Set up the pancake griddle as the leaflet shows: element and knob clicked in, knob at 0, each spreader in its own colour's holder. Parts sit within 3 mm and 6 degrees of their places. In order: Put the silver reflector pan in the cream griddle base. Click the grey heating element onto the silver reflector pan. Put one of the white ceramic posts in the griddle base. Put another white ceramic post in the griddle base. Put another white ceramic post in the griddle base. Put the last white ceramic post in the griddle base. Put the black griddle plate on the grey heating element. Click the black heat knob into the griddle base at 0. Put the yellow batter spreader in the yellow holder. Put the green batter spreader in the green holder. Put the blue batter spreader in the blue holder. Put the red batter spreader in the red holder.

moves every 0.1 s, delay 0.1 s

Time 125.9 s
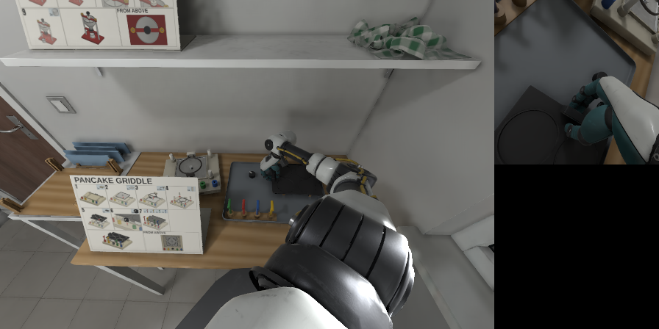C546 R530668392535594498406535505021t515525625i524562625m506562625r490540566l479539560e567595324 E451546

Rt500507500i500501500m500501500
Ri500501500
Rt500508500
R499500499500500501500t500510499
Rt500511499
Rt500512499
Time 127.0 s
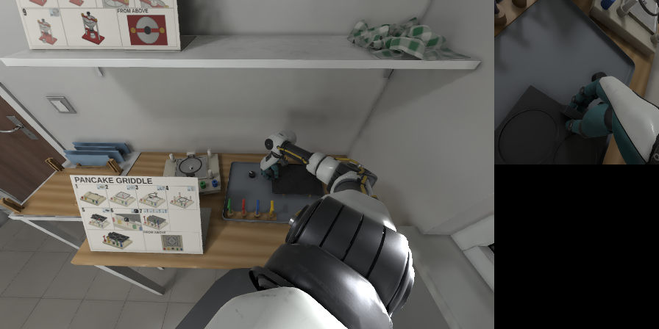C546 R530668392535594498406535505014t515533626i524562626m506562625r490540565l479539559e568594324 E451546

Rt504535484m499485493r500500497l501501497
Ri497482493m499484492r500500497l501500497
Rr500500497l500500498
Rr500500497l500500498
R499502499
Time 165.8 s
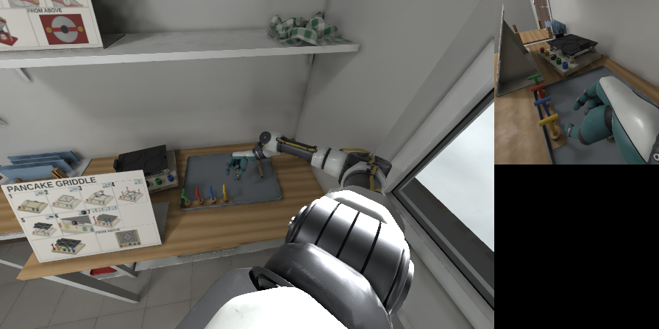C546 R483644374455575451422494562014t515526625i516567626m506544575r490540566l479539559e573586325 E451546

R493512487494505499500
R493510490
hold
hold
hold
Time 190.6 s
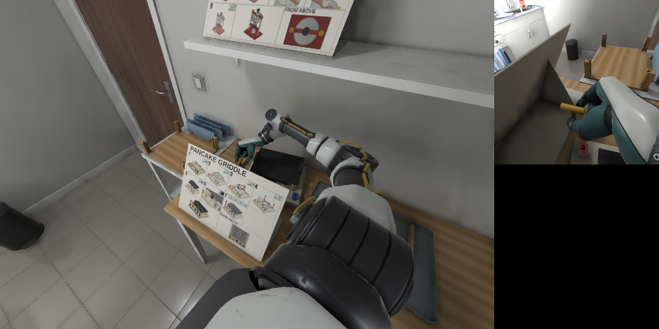C546 R494634379471575441409498542000t516536624i516556625m506545566r490542558l479541553e566585330 E451546

R542508492500497500500t500508498i501493498
R533514494t500509497i501491497m500500499r500501499l500500499
R517518496m500500498
R504518497r500501498l500501498
R497512498m500500498
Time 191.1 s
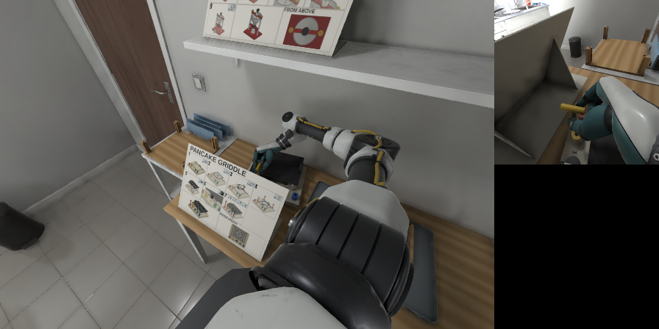C546 R511641377472575440408498539000t515536624i516556625m506545564r490543557l478541552e573575329 E451546

Rt501507498i501493498
Rt501505499i501495499m500500501l500500501
Rr500499501l501499501
R500498498i501494498r500499502l501499502
Rm500500501
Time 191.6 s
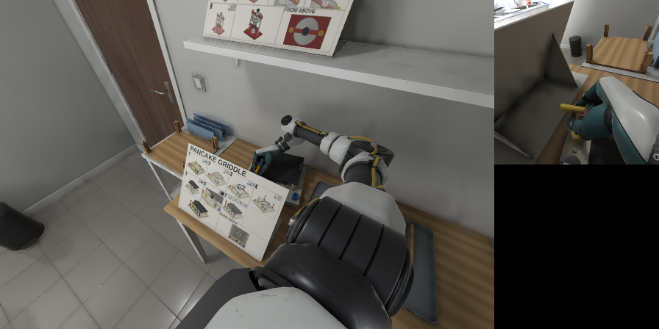C546 R510643377473575440408498539000t515536624i516556626m506545564r490542557l478541552e572580329 E451546

hold
hold
hold
R500500498
R500502498
R500503498
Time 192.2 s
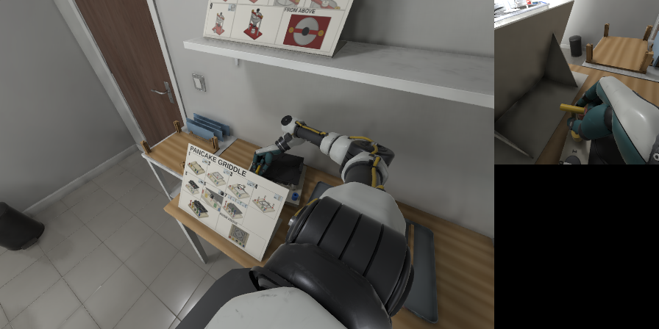C546 R511643377473575440408498539000t515536624i516556625m506545565r490542558l479541553e572579329 E451546

R499503498
R499504498
R499504498
R500504499
R500504499500500500500
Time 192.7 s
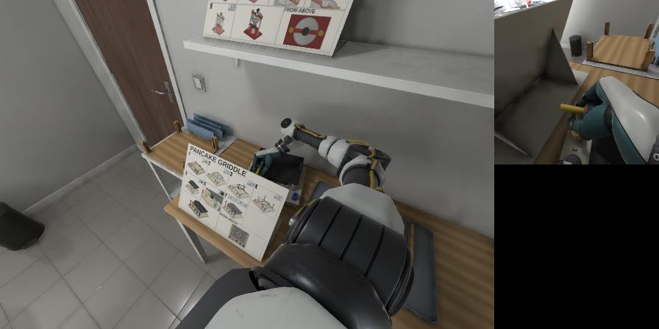C546 R510646377473575440408498539000t515536624i516556625m506545565r490542558l479541553e571582328 E451546

R499504499
R499504498
R500504499
R500504499
R499504499
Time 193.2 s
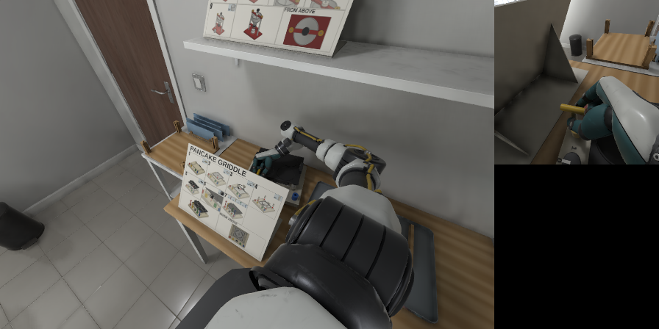C546 R511649377473575440408498539000t515536624i516556625m506545565r490542558l479541553e570585328 E451546

R499504498
R499504498
R499503498
R499502499
hold
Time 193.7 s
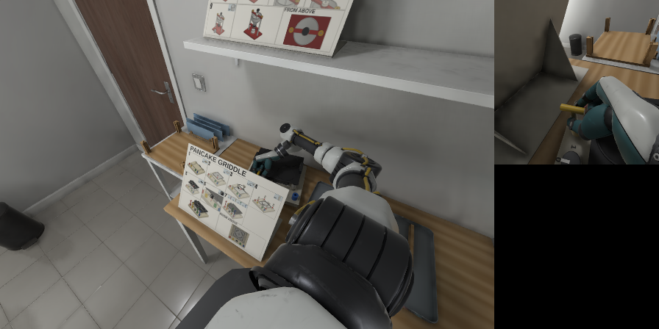C546 R510652377473575440408498539000t515536624i516556625m506545565r490542558l479541553e568588327 E451546

hold
Rt501507498i501494498
Rt501509497i501493497r500500499l500500499
Rt500504499i500496499
Rt500499500i500500501r500500501l500500501
Rt500497500i500502500r500500501l500500501
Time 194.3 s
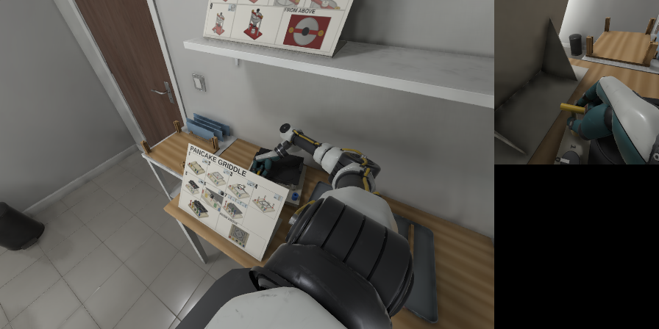C546 R511652377473575440408498539000t516536624i516556625m506545565r490542558l478541552e568589327 E451546

Rt500495500i500504499
Rt500490500i499511499m500500502r500499502l500500501
Rt500492500r500500503l501499504
Rm500498505r500500504
Rl500500503
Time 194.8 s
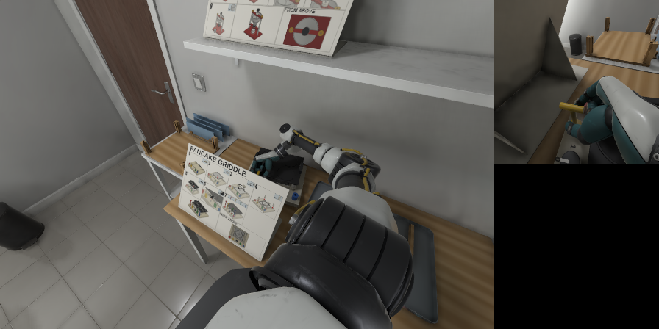C546 R511652377473575440408498539013t516527624i515566625m507545567r490541560l478540555e568589327 E451546

R501494501m500499504r500500502l500500502
R503487506r500500502
R504479512500499499500m500500502
R504472514500497499500m500500502r500499501l500499501
R498469508501493497500r500499501
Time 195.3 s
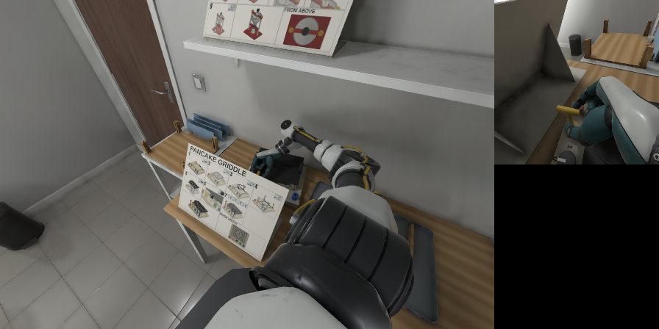C546 R512648380473575440408498539015t515525624i515568625m507543572r490542564l478540558e567587329 E451546

R489469498503487494500m500501502
R479473488504483492500r500499501
R473478483505482492500
R472483482506483493500
R474488483505485495500
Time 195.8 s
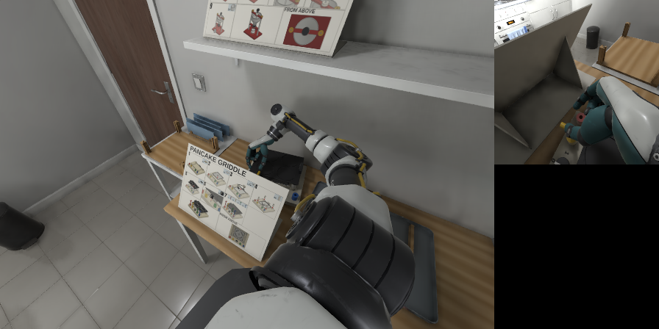C546 R506635379494580440402506518016t515525624i515568625m507543574r490540566l478539559e563586332 E451546

R477491484505488496500
R481493486504491496500
R488495490503494497500
R494496495
hold
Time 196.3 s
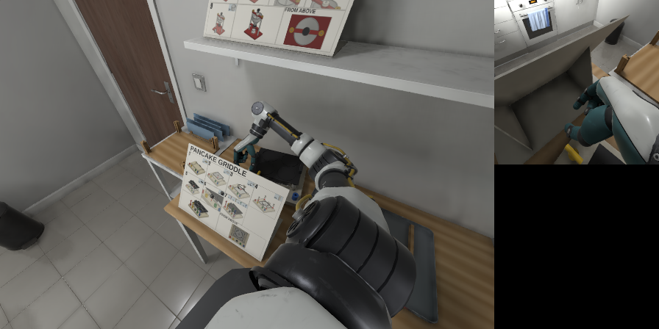C546 R497632372512584447401513499016t515525624i515568625m507544574r490540566l478539559e557592332 E451546

hold
hold
B500501496
B499505483
B498509471
B498510469
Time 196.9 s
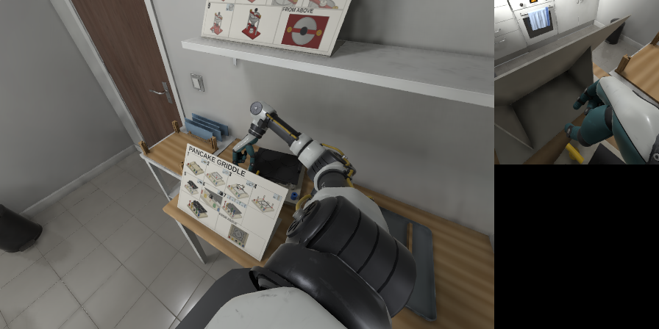C546 R496632372512584447401513498016t515525624i515568625m507544574r490540566l478539559e556592331 E451546

B499506480
B497501488
B492498482
B486496468
B480494453
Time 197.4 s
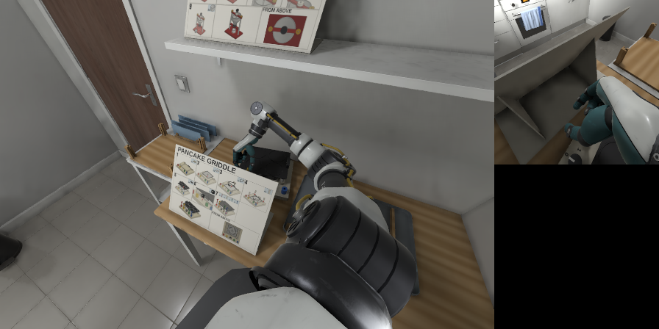C546 R497632372512584447401513499016t515525624i515568625m507544574r490540566l478539559e558592332 E451546

B474493442
B469493432
B468493429
R498498497 B469493429
B470493432
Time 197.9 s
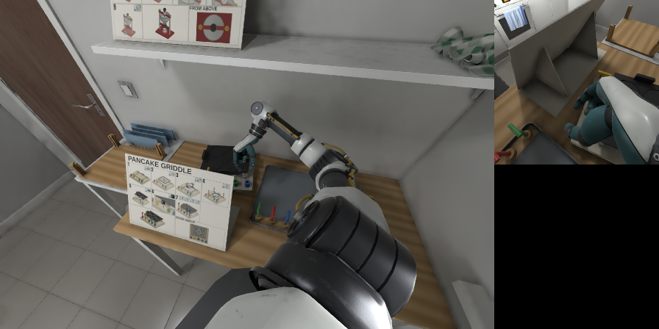C546 R497631372512584447401513498016t515525624i515568625m507544574r490540566l478539559e556591332 E451546

B474493440
B479494451
B484496464
B491498481
hold
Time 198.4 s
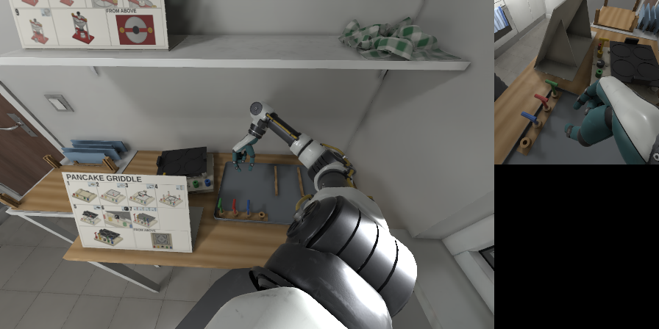C546 R496631372512584447401513499016t515525624i515568625m507544574r490540566l478539559e555592333 E451546

hold
hold
hold
hold
hold
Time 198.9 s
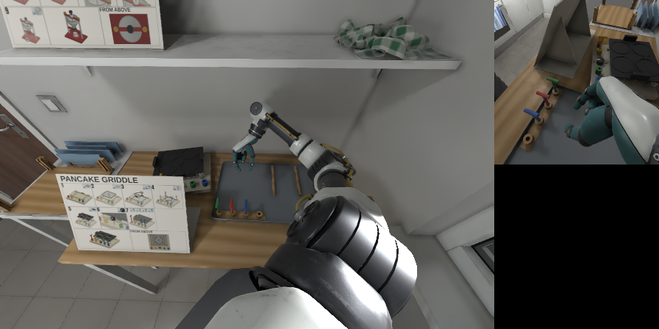C546 R497632372512584447401513499016t515525624i515568625m507544574r490540566l478539559e557592332 E451546

hold
hold
hold
R495500495500504500500
R490501492501509500500
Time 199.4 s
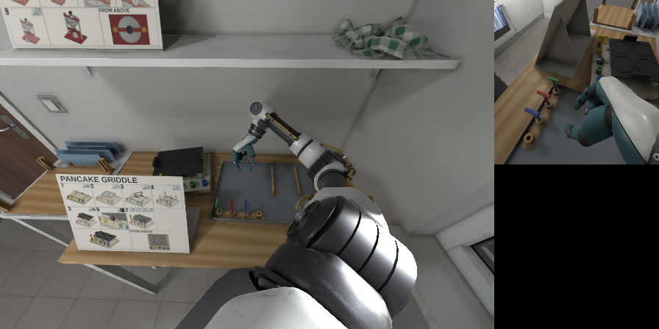C546 R496632372512584447401513499016t515525624i515568625m507544574r490540566l478539559e556592332 E451546

R486502488502513500500
R483503485502515501500
R479505482502518501500
R476506480502520502500
R475508478502521504500
